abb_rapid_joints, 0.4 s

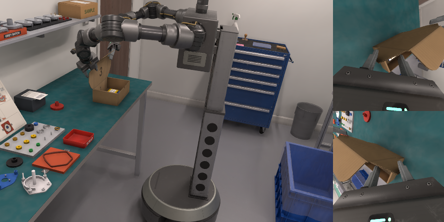R joints 93 37 -108 90 -39 20 -59, 596 -144 196, 7 61 -79, 50 -70 -50, 51. L joints 98 33 -121 84 -30 29 -60, 608 150 198, 2 -61 -79, -56 -66 50, 56. Torso joints 850. Base. Camera 21 1706 791, 8 -90 -44, -98 -14 11
T_ROB_R: MoveAbsJ [92.6,36.6,-108.5,89.5,-38.6,20.1,-59.0], vmax, fine, tool0;
T_ROB_R: g_MoveTo 51.2;
T_ROB_L: MoveAbsJ [98.4,32.6,-120.7,84.4,-30.1,29.2,-60.1], vmax, fine, tool0;
T_ROB_L: g_MoveTo 55.8;
Set_torso [850.0];
Set_base [0.0,0.0,0.0];

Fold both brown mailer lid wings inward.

T_ROB_R: MoveAbsJ [89.9,39.5,-105.5,98.1,-36.9,5.9,-46.6], vmax, fine, tool0;
T_ROB_R: g_MoveTo 41.9;
T_ROB_L: MoveAbsJ [96.2,36.4,-116.9,93.0,-29.2,14.9,-48.7], vmax, fine, tool0;
T_ROB_L: g_MoveTo 41.7;
Set_base [-0.1,0.0,0.0];
